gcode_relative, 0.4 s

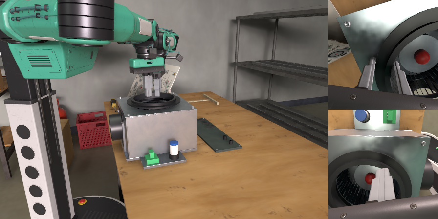R 426 -109 225, 0 -1 -100, -80 -60 1, 0. L 426 65 182, -1 -1 -100, 0 -100 1, 26. Base. Camera 637 -953 439, -17 94 -30, 98 17 -3

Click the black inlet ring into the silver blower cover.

T1 G91 G1 X0.0 Y0.0 Z0.0 A0.0 B0.0 C0.0 S0.4
T2 G91 G1 X0.1 Y0.0 Z13.1 A0.0 B0.0 C0.0 S0.0
